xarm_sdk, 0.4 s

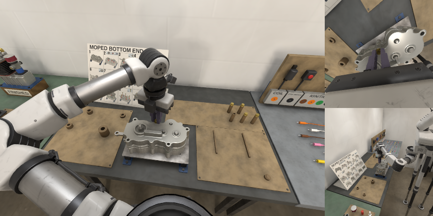R 603 74 969, -1 0 -100, -35 -94 1, 12. Base. Camera 250 10 1388, 70 8 -71, 12 -99 0
arm.set_servo_cartesian([603.1, 74.2, 969.0, 179.7, 0.6, -20.5])
arm.set_gripper_position(91)
base.move(0.0, 0.0, 0.0)

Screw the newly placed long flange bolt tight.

arm.set_servo_cartesian([604.0, 74.3, 969.1, 179.7, 0.2, -20.8])
arm.set_gripper_position(207)
